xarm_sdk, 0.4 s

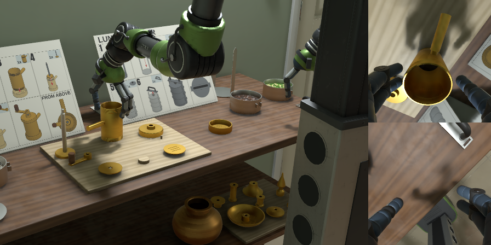R 474 -340 105, -1 0 -100, -56 -83 0, 79, tips 0 -49 146, 12 48 147, -12 48 146. L 581 287 106, 0 0 -100, 81 59 0, 79, tips 0 48 146, 12 -47 147, -12 -48 147. Base. Camera -805 758 700, 81 -42 -40, -45 -89 4
right.set_servo_cartesian([474.0, -340.4, 104.8, 179.8, 0.4, -34.1])
right.set_gripper_position(536)
right.move_thumb(0.0, -48.6, 145.8)
right.move_index(11.5, 48.1, 147.0)
right.move_middle(-11.5, 48.0, 146.4)
left.set_servo_cartesian([581.5, 286.9, 105.8, -179.9, 0.0, 125.8])
left.set_gripper_position(532)
left.move_thumb(0.0, 48.4, 145.9)
left.move_index(11.5, -47.4, 146.6)
left.move_middle(-11.5, -47.9, 146.7)
base.move(0.0, 0.0, 0.0)

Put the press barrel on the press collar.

right.set_servo_cartesian([473.9, -340.3, 104.8, 179.7, 0.4, -34.1])
right.move_thumb(0.0, -48.8, 145.8)
right.move_index(11.5, 48.4, 147.0)
right.move_middle(-11.5, 48.3, 147.1)
left.set_servo_cartesian([581.5, 286.2, 105.4, -179.9, 0.0, 125.8])
left.set_gripper_position(471)
left.move_thumb(0.0, 44.9, 145.9)
left.move_index(11.5, -42.9, 146.6)
left.move_middle(-11.5, -43.4, 146.7)
base.move(0.1, -0.1, 0.0)
